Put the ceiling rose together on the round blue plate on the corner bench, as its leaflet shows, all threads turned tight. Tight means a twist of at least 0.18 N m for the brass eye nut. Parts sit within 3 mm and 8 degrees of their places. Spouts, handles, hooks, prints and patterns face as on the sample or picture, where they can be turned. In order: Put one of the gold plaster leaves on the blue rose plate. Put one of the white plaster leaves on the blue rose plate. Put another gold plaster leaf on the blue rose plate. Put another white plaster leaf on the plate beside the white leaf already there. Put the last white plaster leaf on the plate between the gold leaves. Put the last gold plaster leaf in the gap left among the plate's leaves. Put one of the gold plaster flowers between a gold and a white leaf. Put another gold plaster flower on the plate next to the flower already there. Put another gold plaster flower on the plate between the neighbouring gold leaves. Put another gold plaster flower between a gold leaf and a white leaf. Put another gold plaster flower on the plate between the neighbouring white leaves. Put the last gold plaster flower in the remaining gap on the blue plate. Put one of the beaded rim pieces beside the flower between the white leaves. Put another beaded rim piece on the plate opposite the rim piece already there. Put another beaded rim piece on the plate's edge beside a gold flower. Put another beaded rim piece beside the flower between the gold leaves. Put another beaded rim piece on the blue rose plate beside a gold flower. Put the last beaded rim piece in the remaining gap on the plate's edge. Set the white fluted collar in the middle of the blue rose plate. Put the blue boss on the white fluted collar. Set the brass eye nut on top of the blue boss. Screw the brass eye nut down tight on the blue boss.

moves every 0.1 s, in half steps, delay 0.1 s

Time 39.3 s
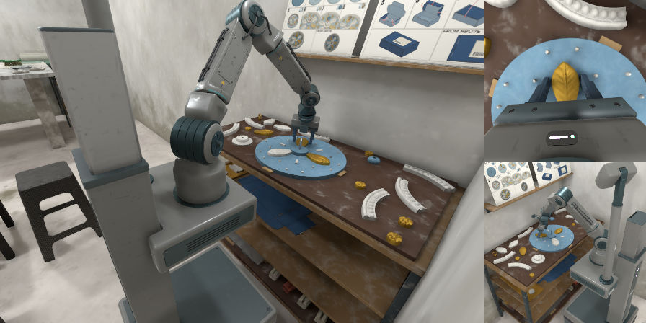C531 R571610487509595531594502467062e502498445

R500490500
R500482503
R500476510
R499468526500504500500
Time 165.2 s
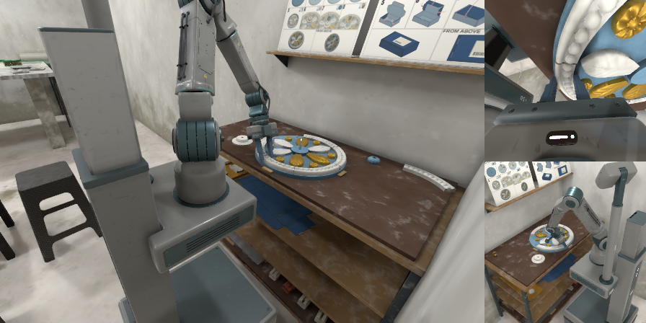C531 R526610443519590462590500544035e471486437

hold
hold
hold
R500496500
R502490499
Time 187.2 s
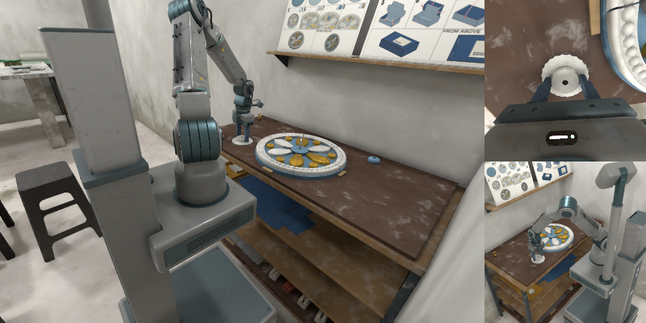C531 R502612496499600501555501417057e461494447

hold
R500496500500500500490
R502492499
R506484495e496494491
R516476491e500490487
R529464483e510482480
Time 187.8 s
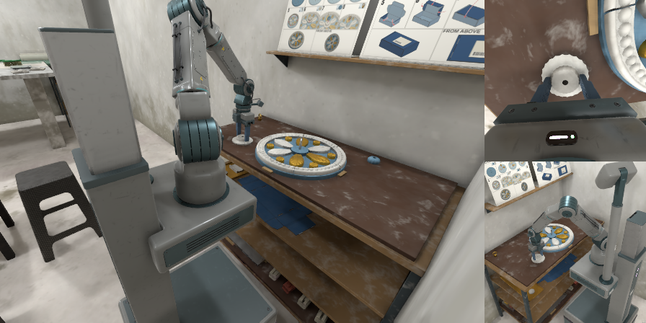C531 R502611495499600501555501417057e460493446

R548456474e521476474
R563452464e528476471
R574450459e534476472
R583448454e535478471
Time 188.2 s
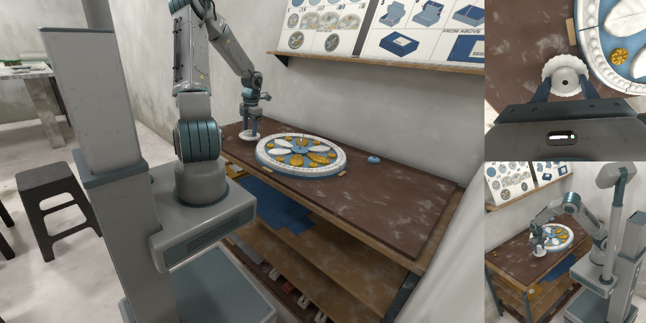C531 R512602490499600501555501417057e464489441

R583448454e537480472
R582448453e535484473
R583448454e533488477
R583456454e535492486
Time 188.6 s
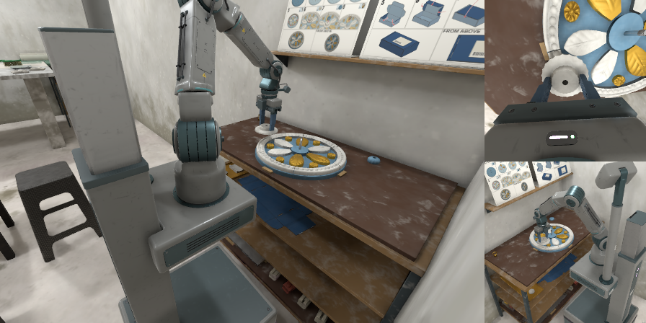C531 R530591480499600501555501417057e472484435

R583470454e536498495
R583488454
R579506455
R568522461
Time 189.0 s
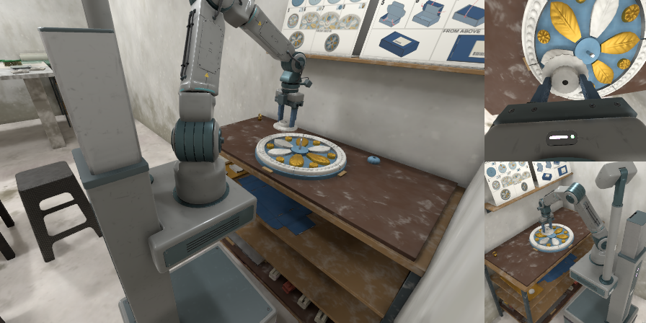C531 R548584470499600501555501417057e480484433

R557528469
R539524478
R523516487
R510508493
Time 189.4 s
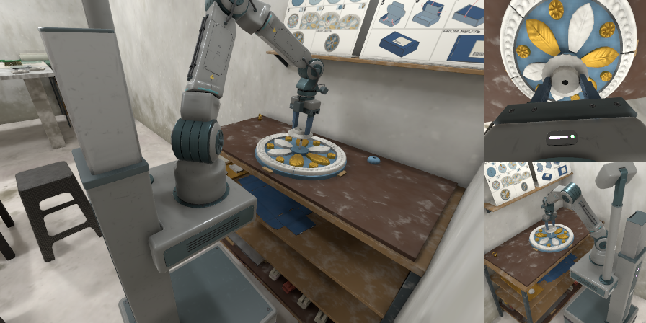C531 R561589463499600501555501417057e489487436

hold
R500500500
hold
hold
hold
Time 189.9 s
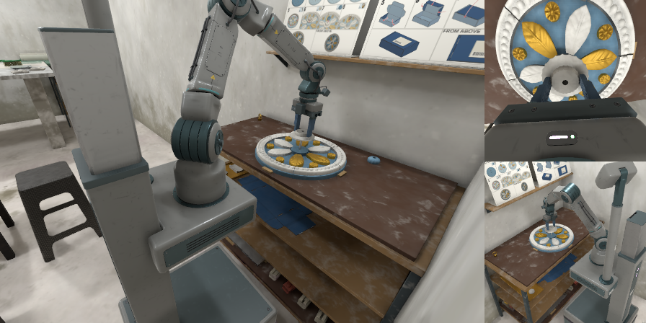C531 R562590462500600501555501417057e490488437

R499500498
R500502500
R500506500
R500510500
R499510498
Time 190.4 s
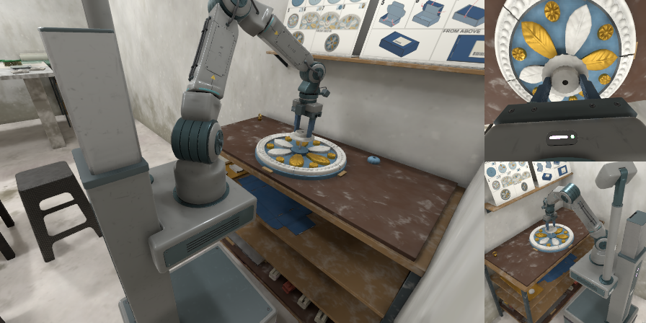C531 R562591462500600501555501417057e491488437

R499510498
R500508500
hold
hold
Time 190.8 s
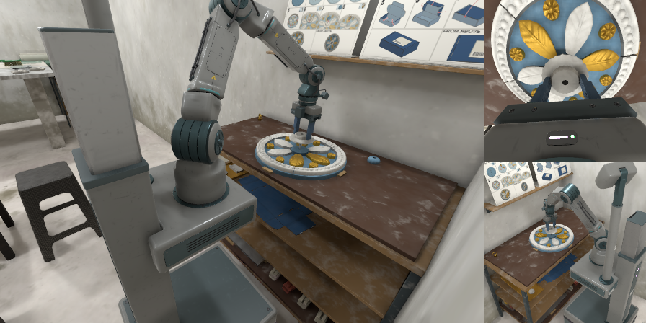C531 R562593462500600501555501417057e491489438

R500500500
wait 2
R500504500
R500508500
R500516500
R499522498e502510516
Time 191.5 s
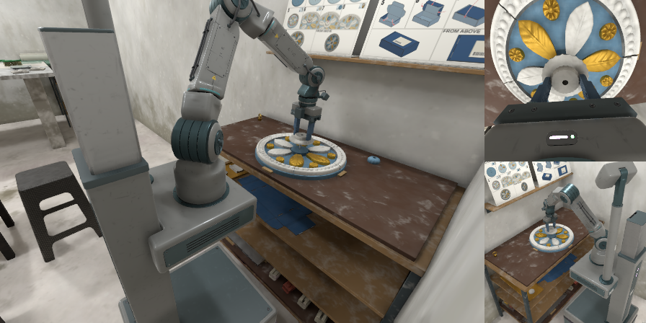C531 R562594462500600501555501417057e492489438

R500530500
R500532500
R500532497
R500526500
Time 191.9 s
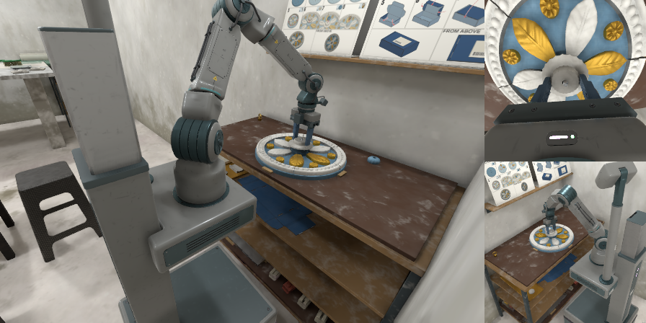C531 R562601462500600501555501417057e493492442

R500518500
R500510500
R500504500
hold
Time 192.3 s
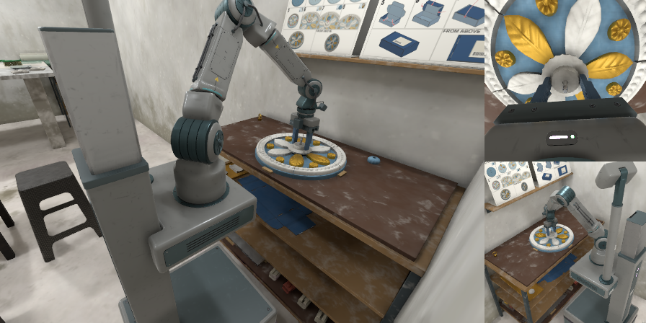C531 R562605462500600501555501417057e495493443

hold
R500504500500500500510
R500504500500500500508
hold
hold
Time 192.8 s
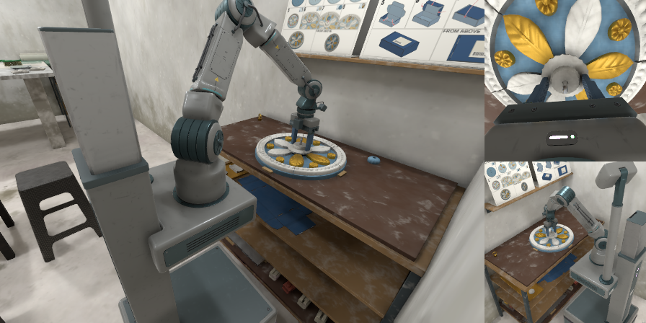C531 R562605462499600501555501417065e495494443

hold
hold
R500494500
R500488500
R500480500
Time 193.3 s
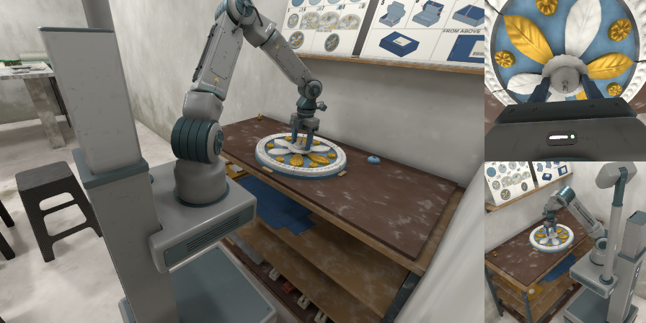C531 R562604462500600501555501417065e495493443

R500472500
R502464499
R509460498500498500500
R525462496502496499500
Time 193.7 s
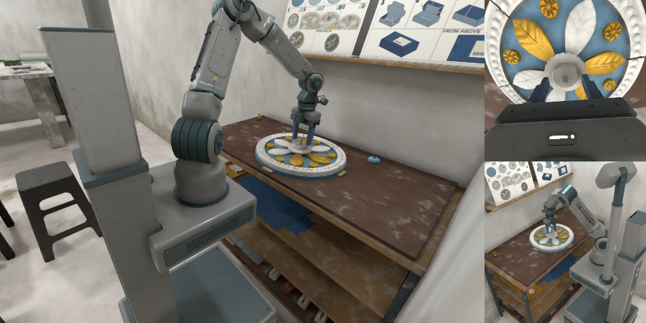C531 R562598462500600501555501417065e493491441

R546470495503494498500
R570480490503490498500
R589490488505486496497
R600502486505484496500e566534508
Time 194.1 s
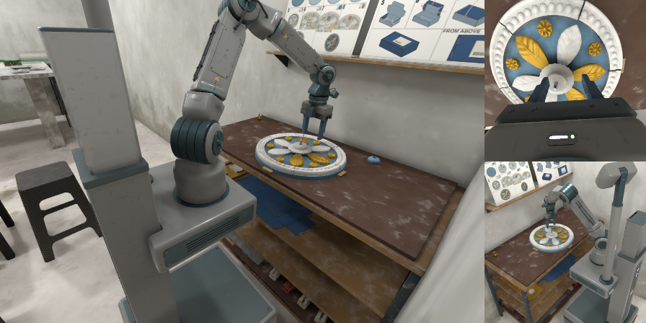C531 R574592461501600503561502420065e497491439

R606510484506484495500e572542508
R605520486505484494500e578544503
R606524484505484494500e580546497
R608526486505484494500
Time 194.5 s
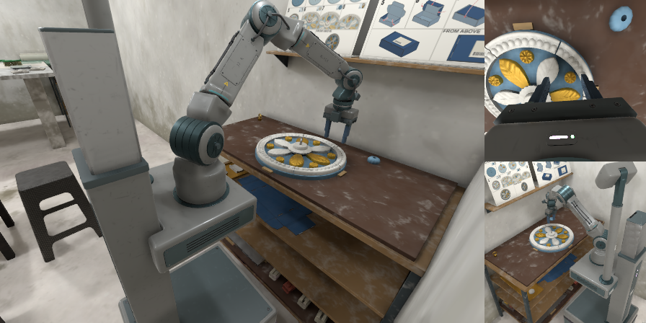C531 R597594458504600507570502429062e513499440

R606526487505484494500
R605524486507486492500
R602524485508486494500
R593522487505486494500
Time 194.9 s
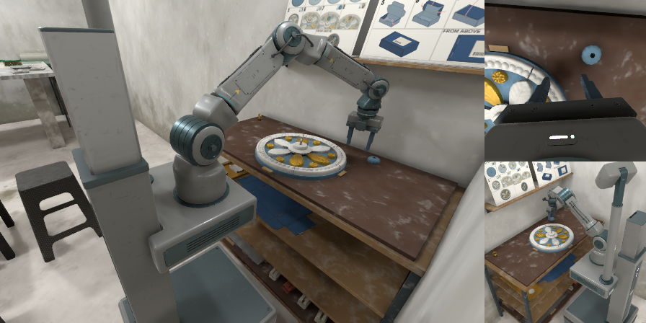C531 R620600454507599512578502437062e531511437

R580518489504488495500
R556510495504492495500
R535506496503494498500
R516502498
